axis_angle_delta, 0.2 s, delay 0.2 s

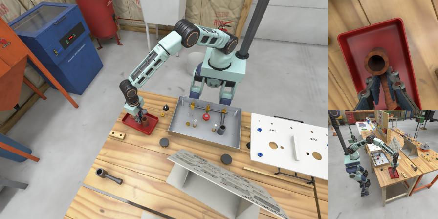R 525 -385 895, -1 0 -100, 99 -17 -1, 15. Base. Camera 934 -41 1717, -52 -22 -82, -31 95 -6

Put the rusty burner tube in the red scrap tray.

position: 0.0 0.0 -0.2; rotation: 0.94 0.34 0.10 0.2; gripper: 2.9
base: 0.0 0.0 0.0
